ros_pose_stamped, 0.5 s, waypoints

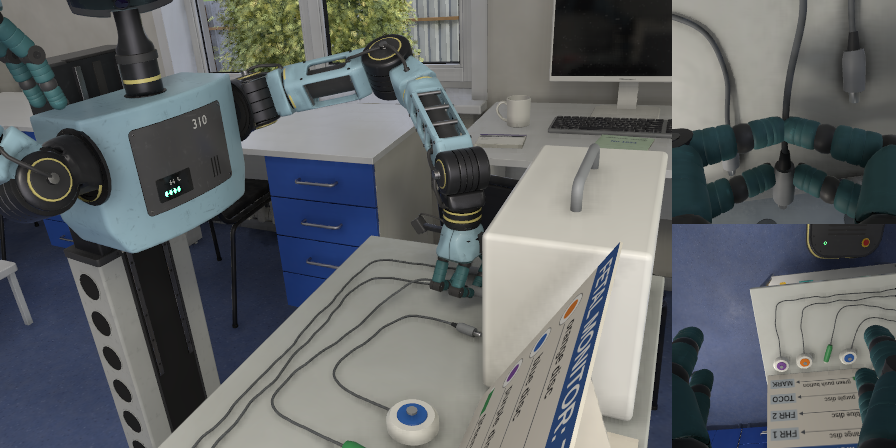R 294 -372 1273, 0 0 -100, 0 100 0, 112, tips 19 -66 131, 19 66 131, -19 66 131, -19 -66 131. L 535 160 834, -1 1 -100, 10 99 0, 0, tips 19 5 108, 19 -5 108, -19 -12 108, -19 13 108. Base. Camera 883 -640 1379, -54 73 -42, 83 55 -10
right_pose: {position: {x: 0.2937, y: -0.3715, z: 1.2727}, orientation: {x: 0.000, y: -1.000, z: 0.000, w: 0.001}}
right_gripper: {position: 0.1117}
right_thumb: {thumb_x: 0.0186, thumb_y: -0.0659, thumb_z: 0.1312}
right_index: {index_x: 0.0186, index_y: 0.0657, index_z: 0.1312}
right_middle: {middle_x: -0.0186, middle_y: 0.0657, middle_z: 0.1312}
right_ring: {ring_x: -0.0186, ring_y: -0.0657, ring_z: 0.1312}
left_pose: {position: {x: 0.5350, y: 0.1602, z: 0.8338}, orientation: {x: -0.051, y: -0.999, z: -0.003, w: 0.005}}
left_gripper: {position: 0.0000}
left_thumb: {thumb_x: 0.0186, thumb_y: 0.0051, thumb_z: 0.1077}
left_index: {index_x: 0.0186, index_y: -0.0053, index_z: 0.1075}
left_middle: {middle_x: -0.0186, middle_y: -0.0122, middle_z: 0.1077}
left_ring: {ring_x: -0.0186, ring_y: 0.0130, ring_z: 0.1080}
base: {forward: 0.0000, left: 0.0000, turn_left: 0.000}

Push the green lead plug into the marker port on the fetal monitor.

right_pose: {position: {x: 0.2944, y: -0.3731, z: 1.2720}, orientation: {x: 0.000, y: -1.000, z: -0.001, w: 0.001}}
left_pose: {position: {x: 0.5591, y: 0.0547, z: 0.8384}, orientation: {x: 0.045, y: -0.999, z: -0.002, w: -0.006}}
left_thumb: {thumb_x: 0.0186, thumb_y: -0.0046, thumb_z: 0.0995}
left_index: {index_x: 0.0186, index_y: 0.0086, index_z: 0.0944}
left_middle: {middle_x: -0.0186, middle_y: 0.0034, middle_z: 0.0951}
left_ring: {ring_x: -0.0186, ring_y: -0.0022, ring_z: 0.0961}
base: {forward: -0.0001, left: 0.0000, turn_left: 0.000}
